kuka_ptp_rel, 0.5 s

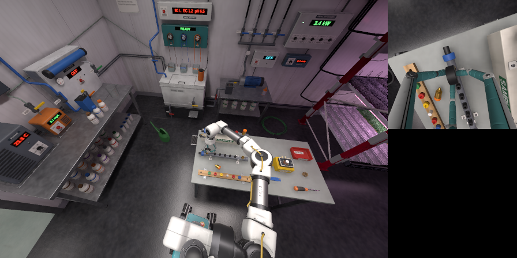R joints 92 8 -109 61 -78 74 -90, 596 59 107, -2 1 -100, 78 -63 -2, 30, tips 0 -21 198, 14 8 197, -22 14 199. Torso joints 461. Base. Camera 52 16 1118, 58 18 -80, 30 -96 0

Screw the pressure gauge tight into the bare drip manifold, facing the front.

PTP_REL {A1 1.83, A2 -0.29, A3 -3.49, A4 0.91, A5 2.59, A6 -2.55, A7 60.40}
GRIP(31.1)
SET_thumb({thumb_x 0.0, thumb_y -9.4, thumb_z 2.7})
SET_index({index_x 11.0, index_y 6.6, index_z 4.4})
SET_middle({middle_x -11.9, middle_y 8.7, middle_z 4.5})
